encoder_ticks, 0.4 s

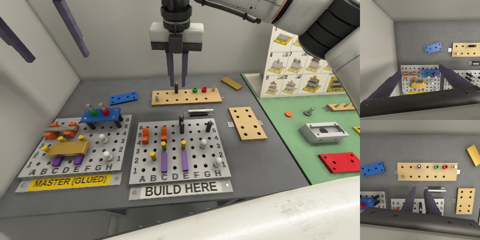R joints 103 20 -86 78 -84 100 -105, 522 -89 983, 6 -2 -100, -28 -96 0, 27. L joints 125 22 -118 51 123 -101 24, 570 234 1087, 0 0 -100, 0 -100 0, 128. Torso joints 291. Base. Head -12 51. Camera 144 -16 1254, 61 -13 -78, -21 -98 0
3215,2276,1072,2939,1097,3183,856,27,3471,2293,709,2623,3448,899,2324,128,291,0,0,2048,1911,2631

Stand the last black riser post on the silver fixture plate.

3188,2154,1050,2607,1072,3176,704,27,3471,2292,709,2622,3448,899,2324,128,291,0,0,2048,1911,2631
